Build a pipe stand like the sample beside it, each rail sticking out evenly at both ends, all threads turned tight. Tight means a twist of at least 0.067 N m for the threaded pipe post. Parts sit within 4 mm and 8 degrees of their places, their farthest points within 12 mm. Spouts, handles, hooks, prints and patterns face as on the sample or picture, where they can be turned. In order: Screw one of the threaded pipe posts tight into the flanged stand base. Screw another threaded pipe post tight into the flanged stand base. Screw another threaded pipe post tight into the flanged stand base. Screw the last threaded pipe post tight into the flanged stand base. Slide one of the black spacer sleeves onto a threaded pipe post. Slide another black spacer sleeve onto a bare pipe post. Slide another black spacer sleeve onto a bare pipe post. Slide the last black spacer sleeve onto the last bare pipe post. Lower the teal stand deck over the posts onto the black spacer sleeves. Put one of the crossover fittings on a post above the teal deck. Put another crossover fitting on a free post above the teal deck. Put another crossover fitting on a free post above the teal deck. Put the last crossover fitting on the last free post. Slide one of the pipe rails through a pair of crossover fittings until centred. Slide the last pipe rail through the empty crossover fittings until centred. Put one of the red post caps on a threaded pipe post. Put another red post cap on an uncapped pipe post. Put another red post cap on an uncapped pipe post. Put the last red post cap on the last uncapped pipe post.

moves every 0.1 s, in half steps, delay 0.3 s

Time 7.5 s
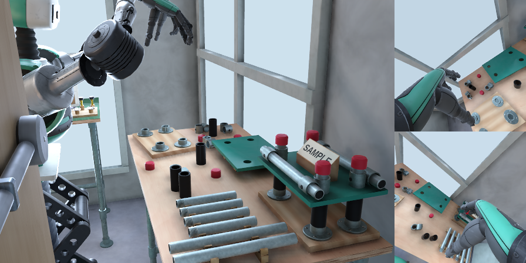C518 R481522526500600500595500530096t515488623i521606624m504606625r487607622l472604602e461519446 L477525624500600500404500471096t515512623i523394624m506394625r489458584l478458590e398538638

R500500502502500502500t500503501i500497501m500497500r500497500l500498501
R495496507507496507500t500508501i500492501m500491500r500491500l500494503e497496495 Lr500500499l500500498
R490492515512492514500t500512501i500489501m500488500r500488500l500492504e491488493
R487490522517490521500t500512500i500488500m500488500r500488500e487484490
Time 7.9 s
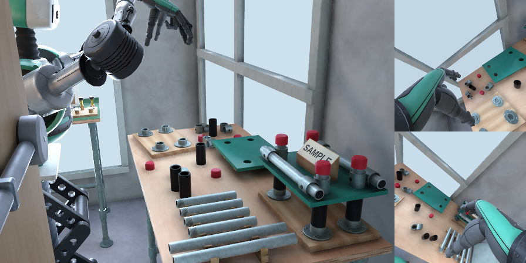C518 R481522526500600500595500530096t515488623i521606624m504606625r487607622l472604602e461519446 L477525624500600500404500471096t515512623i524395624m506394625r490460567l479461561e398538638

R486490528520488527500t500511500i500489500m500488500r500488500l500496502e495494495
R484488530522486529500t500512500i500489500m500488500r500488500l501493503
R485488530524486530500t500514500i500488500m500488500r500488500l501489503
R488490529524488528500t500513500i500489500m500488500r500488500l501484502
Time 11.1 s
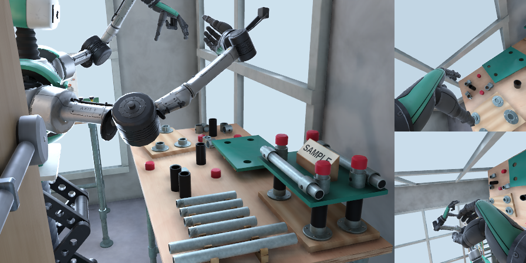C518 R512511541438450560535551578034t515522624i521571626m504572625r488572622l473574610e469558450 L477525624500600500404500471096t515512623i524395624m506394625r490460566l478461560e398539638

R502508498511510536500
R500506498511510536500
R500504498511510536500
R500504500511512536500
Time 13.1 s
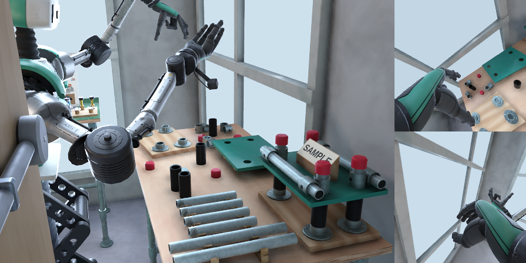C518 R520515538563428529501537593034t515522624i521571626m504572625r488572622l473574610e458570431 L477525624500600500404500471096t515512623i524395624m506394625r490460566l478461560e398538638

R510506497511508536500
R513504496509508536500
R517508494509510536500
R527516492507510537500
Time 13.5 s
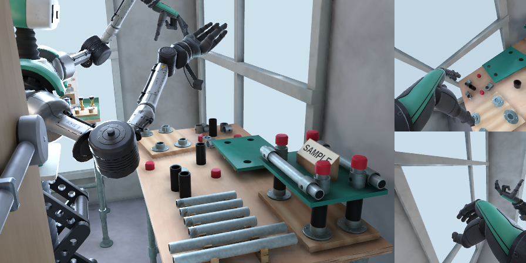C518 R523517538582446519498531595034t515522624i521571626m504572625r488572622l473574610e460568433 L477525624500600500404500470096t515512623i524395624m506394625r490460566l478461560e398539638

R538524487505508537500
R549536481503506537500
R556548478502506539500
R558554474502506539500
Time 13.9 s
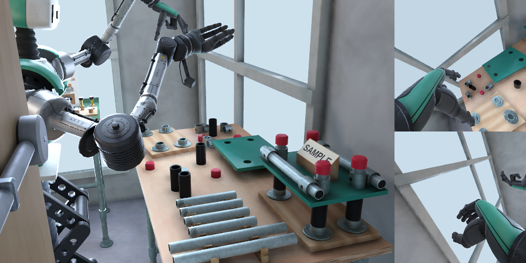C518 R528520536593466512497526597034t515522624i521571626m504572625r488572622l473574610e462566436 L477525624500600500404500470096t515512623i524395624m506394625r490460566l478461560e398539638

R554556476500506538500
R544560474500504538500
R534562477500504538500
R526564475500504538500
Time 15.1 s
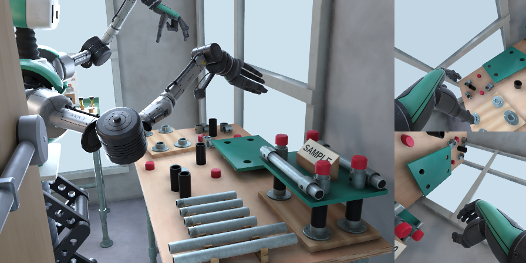C518 R548563520586551502487519597034t515522624i521571626m504572625r488572622l473574610e463563437 L479530624500600500405500468085t515504624i524406626m506402625r490460566l478461560e399540639

R486564474498502538500 L539578494500488500500t500486500i500511500m500512500
R472562470498502538500 L540578492500488498500t500488500i500504500m500511500
R458562468499500536500 L537574493500488498500t500496500i500504500m500505500
R444564466499500536500e482508469 L531562494500490500500t500497500m500504500e507518495
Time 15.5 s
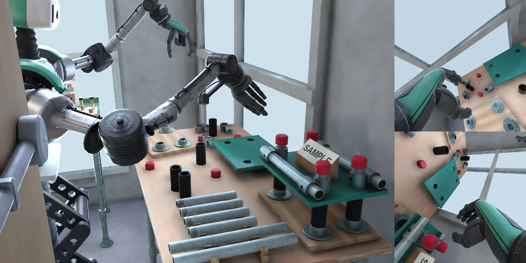C518 R547576516571570501484515597034t515522624i521571626m504572625r488572622l473574610e463564438 L486544623500600500408500461061t515492624i524418626m506415625r490460566l478461560e400546639

R442556469499498534500 L525546496500492500500t500497500i500504500
R462532480499498520500 L512524498t501484497i499509498m500509498r500499498l501499498
R485512494 Lt500497500i500502500m500502500r500499500l500499500
Lt500502500i500498500m501499500
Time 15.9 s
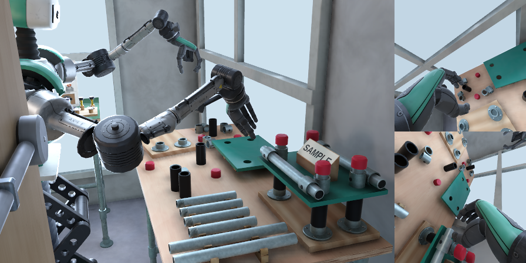C518 R535591509547588500480511597034t515522624i521571626m504572625r488572622l473574610e460567433 L495559622500600500412500453045t515483624i524423626m506423625r490460566l478461560e402552637

Lr500500501l500500501
L500500500
Lm500499500
R491508495501500506500
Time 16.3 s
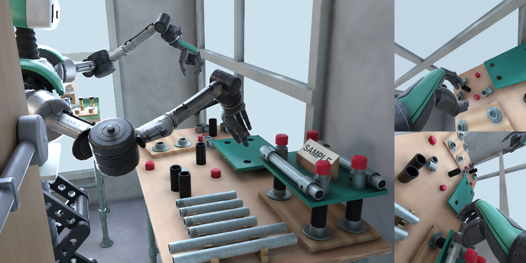C518 R533593508545589500479511597034t515522624i521571626m504572625r488572622l473574610e459567432 L495560622501600500412500453041t515481624i524425625m506425625r490459566l478460560e402552637

R476520486500500512500
R457536478499500520500
R444548472500498526500
R436554470500498530500
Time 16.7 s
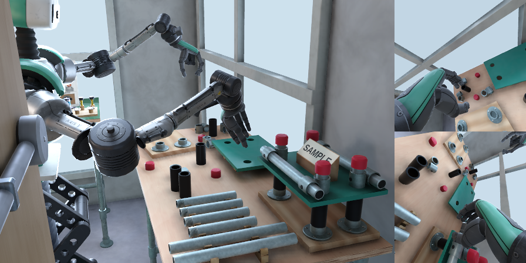C518 R532594507542591500479510597034t515522624i521571626m504572625r488572622l473574610e459567432 L495560622501600500412500453043t515482624i524424625m507424625r490459566l479461560e402552637

R434554468500498530500
R434554468500498530500
R434556468500498530500
R441552473500498528500
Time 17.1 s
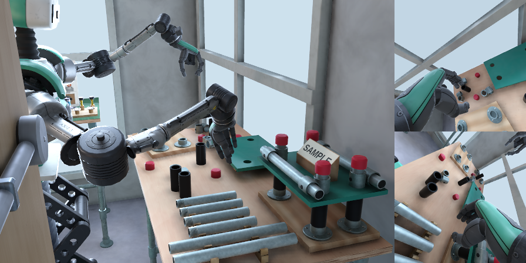C518 R519605501525597500476506597034t515522624i521571626m504572625r488572622l473574610e455570426 L495560621501600500412500453043t515482624i524424625m507424625r490459566l479461560e402552637

R453542477500498524500
R470526485500498516500
R487510494
hold
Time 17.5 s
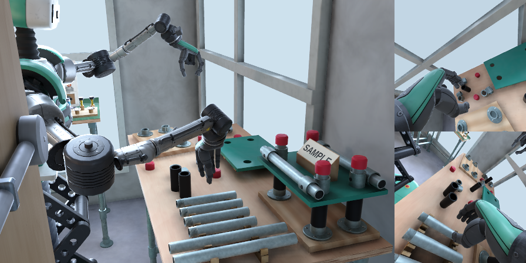C518 R505616495504600500474501597034t515522624i521571626m504572625r488572622l473574610e449572421 L495560621501600500412500453043t515482624i524424625m507424625r490459566l479461560e402552637

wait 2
R500502500
R505520497
R507540495
R507552495e501510506
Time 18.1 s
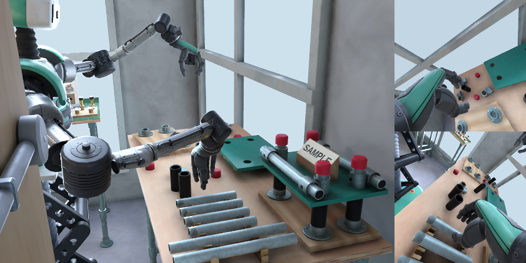C518 R502618494499600500473500596034t515522624i521571626m504572625r488572622l473574610e448573419 L495560621501600500412500453043t515482624i524424625m507424625r490459566l479461560e402552637

R504554499e501510506
R502546498
R500536500
R500518500
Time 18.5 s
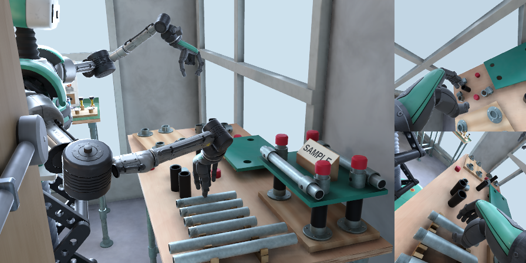C518 R504627493499600500473500596034t515522624i521571626m504572625r488572622l473574610e448575421 L495560621501600500412500453043t515482624i524424625m507424625r490459566l479461560e402552637

hold
hold
Rt500502501i500496500m500497500r500497500l500499500
Rt500504501i500494500m500495500r500495500l500496500
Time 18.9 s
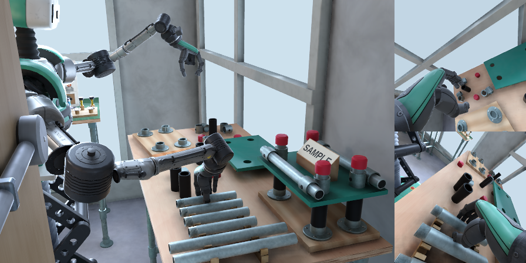C518 R504633493499600500473500596033t515523624i521571626m504572625r488572622l473574610e448576421 L495560622501600500412500453043t515482624i524424625m507424625r490459566l479461560e402552637

Rt500505500i500494500m500495500r500495500
Rt500506500i500494500m500495500r500495500l500496500
Rt500506500i500499500m500494500r500495500l500495500
Rt500505500m500494500r500499500l500495500
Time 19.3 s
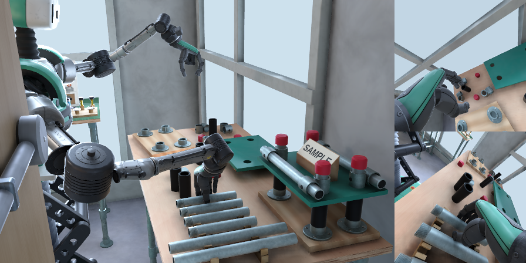C518 R504633493499600500473500596026t515526625i521567626m504568626r488568622l473571610e448576421 L495560621501600500412500453043t515482624i524424625m507424625r490459566l479461560e402552637

Rt501506498i500495499m500499499r500498499l500492500
R500500498t502517494i500489497m500497498r500497499
Rt503526490i499484495m500493496r500496499
Rt503527489i499484494l500497499
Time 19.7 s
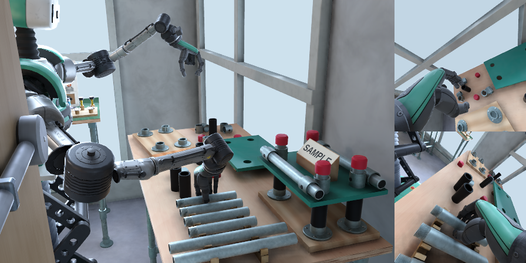C518 R504633493499600500473500596021t515529625i521566626m504565626r487567622l472565610e448576421 L495560622501600500412500453043t515482624i524424625m507424625r490459566l479461560e402552637

Rt503527489i499483494m500491496r501495499l500496499
Rt502526490m501491497l501496499
Rl501497499
Rm501492497
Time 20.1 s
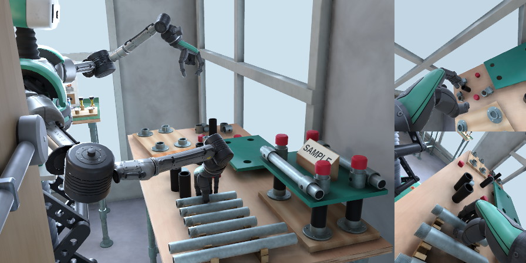C518 R504633493499600500473500596018t515531624i521564625m504565625r487566622l472563610e448577421 L495560622501600500412500453043t515482624i524424625m507424625r490459566l479461560e402552637

hold
R500492498
R500470500 L498498498
R499442504 L499498496
R497422522503500492500
R494418544504500484500
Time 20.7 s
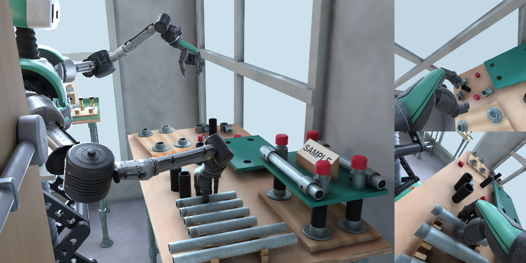C518 R504633493499600500473500596018t515531624i521563625m504564625r488566622l473562609e448576421 L495560622501600500412500453043t515482624i524424625m507424625r490459566l479461560e402552637

R490422569507498477500
R487432587510496471500
R486446599511496467500
R487458601511498465500e519504523 L500498500
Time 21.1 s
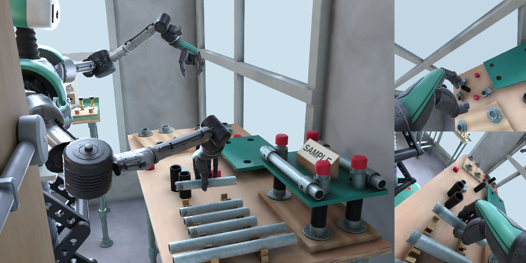C518 R504619497505600502473500596018t516531624i521563625m504564625r488565622l473560609e448573420 L495560621501600500412500453043t515482624i524424625m507424625r490459566l479461560e402552637

R487468605513498466500e522508529
R486476607513496464500e523514538
R486482609513496464500
R484484609513496464500
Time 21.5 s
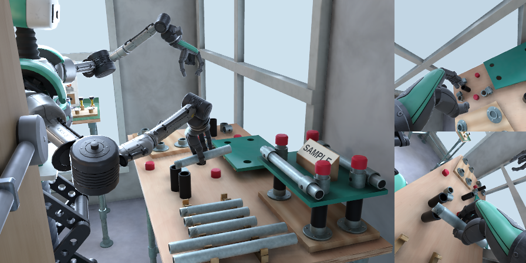C518 R502608517527596509471500596018t516531624i521563625m504564625r488565622l473560609e451573424 L495560621500600500412500453043t515482624i524424625m507424625r490459566l479461560e403552637

R484488611514496462500
R486488611514496462500
R486490611514496462500
R488492609514498462500
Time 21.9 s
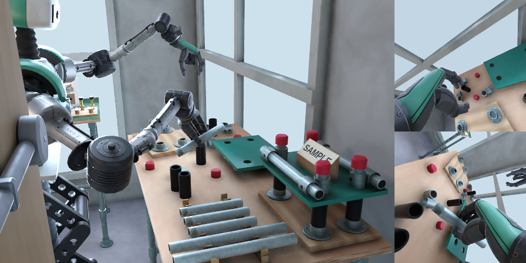C518 R500604540550585518468499595018t516531624i521563625m504564625r488565622l473560609e456578433 L495560621500600500412500453043t515482624i524424625m507424625r490459566l479461560e403552637

R488492609514498462500
R488492609512496461500t500526490r500496499
R488494611512496461500
R488494611512496461500
